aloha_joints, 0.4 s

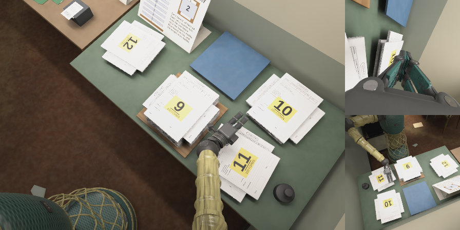R joints 122 38 29 98 2 43 43, 988 -335 154, 96 -5 -26, 26 -1 96, 0. Torso joints 619. Base. Camera 568 -405 1160, 22 28 -93, 67 -74 -7
[2.130, 0.657, 0.500, 1.717, 0.035, 0.747, 0.752, 0.00, 0.619, 0.000, 0.000, 0.000]

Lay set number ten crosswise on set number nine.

[2.137, 0.454, 0.286, 1.402, 0.449, 0.283, 0.640, 0.00, 0.619, 0.000, 0.000, 0.000]
